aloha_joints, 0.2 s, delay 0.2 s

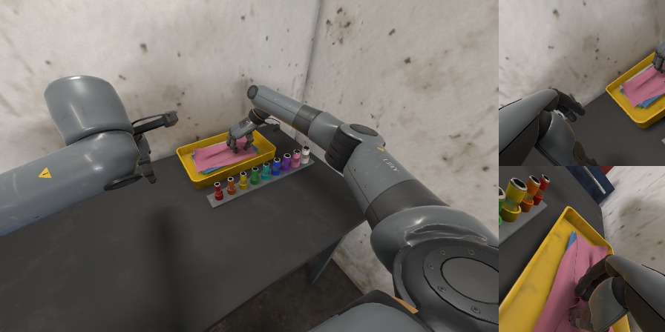R joints 68 46 -56 50 111 -69 -78, 722 -240 831, 18 0 -98, 11 99 2, 24, tips 17 26 123, 25 66 124, 6 65 124, -14 65 121. L joints 69 54 -53 130 50 -103 89, 530 60 1012, 8 -3 -100, -98 -16 -7, 80, tips 17 2 124, 28 -94 125, 6 -95 125, -17 -95 121. Torso joints 552. Base. Camera 127 -32 1313, 68 -28 -68, -38 -92 0
[1.202, 0.937, -0.918, 2.267, 0.878, -1.791, 1.558, 0.83, 0.017, 0.002, 0.124, 0.028, -0.094, 0.125, 0.006, -0.095, 0.125, -0.017, -0.095, 0.121, 1.192, 0.803, -0.974, 0.874, 1.940, -1.208, -1.369, 0.25, 0.017, 0.026, 0.123, 0.025, 0.066, 0.124, 0.006, 0.065, 0.124, -0.014, 0.065, 0.121, 0.552, 0.000, 0.000, 0.000]

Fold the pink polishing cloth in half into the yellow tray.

[1.202, 0.936, -0.918, 2.267, 0.878, -1.791, 1.558, 0.82, 0.017, 0.002, 0.124, 0.028, -0.095, 0.125, 0.006, -0.095, 0.125, -0.017, -0.095, 0.121, 1.192, 0.803, -0.974, 0.874, 1.940, -1.208, -1.369, 0.14, 0.017, 0.030, 0.123, 0.025, 0.060, 0.124, 0.006, 0.058, 0.124, -0.013, 0.055, 0.120, 0.552, 0.000, 0.000, 0.000]
